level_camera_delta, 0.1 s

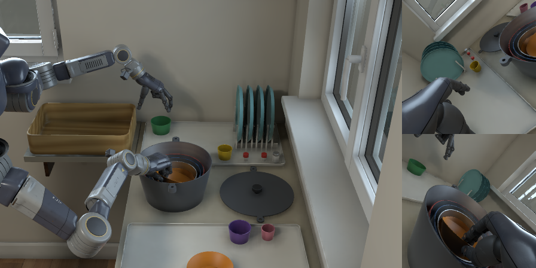R -122 1094 1544, 24 93 26, 60 -36 72, 0, tips 15 40 124, 25 54 127, 7 55 126, -10 43 56, -22 42 51. L -171 1015 1889, -1 100 0, -100 -1 8, 96, tips 15 10 124, 24 -104 125, 6 -104 125, -10 -40 66, -22 -39 59. Base. Camera 1206, 0 51 86, 100 -1 0

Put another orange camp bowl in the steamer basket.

R500500500500500500502t500498499i500502499m499503499r500499500l501499501 L500500500t500500500i500500500m500500500r500500500l500500499 B500500500
